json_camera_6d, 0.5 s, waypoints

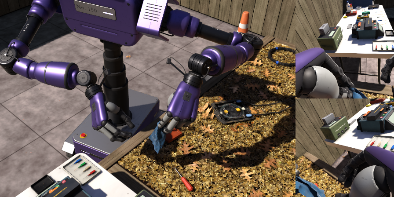R -97 157 1820, 80 53 29, -26 74 -62, 33, tips 26 52 217, 41 112 219, 11 112 220, -17 71 115, -38 68 104. L 79 126 1734, -35 64 69, 19 -67 72, 0, tips 25 -70 219, 42 -87 220, 11 -90 219, -18 -75 98, -39 -73 89. Camera 2066, 0 -77 -63
{"right": {"position": [-0.097, 0.157, 1.820], "rotation": [0.542, -0.419, -0.728, -0.262, 0.739, -0.621], "gripper": 0.033, "thumb": [0.026, 0.052, 0.217], "index": [0.041, 0.112, 0.219], "middle": [0.011, 0.112, 0.220], "ring": [-0.017, 0.071, 0.115], "little": [-0.038, 0.068, 0.104]}, "left": {"position": [0.079, 0.126, 1.734], "rotation": [-0.917, -0.384, -0.111, 0.194, -0.670, 0.716], "gripper": 0.000, "thumb": [0.025, -0.070, 0.219], "index": [0.042, -0.087, 0.220], "middle": [0.011, -0.090, 0.219], "ring": [-0.018, -0.075, 0.098], "little": [-0.039, -0.073, 0.089]}}

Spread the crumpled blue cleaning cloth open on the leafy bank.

{"right": {"position": [-0.089, 0.174, 1.793], "rotation": [0.494, -0.405, -0.769, -0.329, 0.732, -0.596], "gripper": 0.033, "thumb": [0.026, 0.052, 0.217], "index": [0.041, 0.112, 0.219], "middle": [0.011, 0.112, 0.220], "ring": [-0.017, 0.071, 0.115], "little": [-0.037, 0.068, 0.104]}, "left": {"position": [0.068, 0.135, 1.723], "rotation": [-0.931, -0.155, -0.330, -0.134, -0.697, 0.704], "gripper": 0.000, "thumb": [0.028, -0.094, 0.212], "index": [0.039, -0.078, 0.216], "middle": [0.010, -0.083, 0.215], "ring": [-0.018, -0.075, 0.097], "little": [-0.038, -0.073, 0.089]}}
